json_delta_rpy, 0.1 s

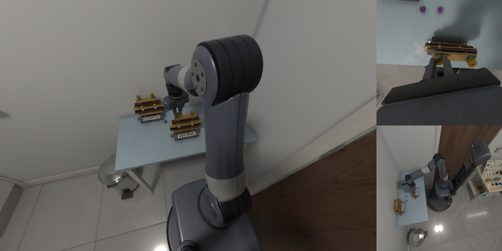R 491 70 193, 0 0 -100, 33 -94 0, 19. Base. Head -14 53. Camera 13 135 719, 59 -15 -79, -25 -97 0

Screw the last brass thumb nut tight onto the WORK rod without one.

{"arm": {"position": {"x": -0.2, "y": 0.5, "z": 0.0}, "grip": 0.31}}
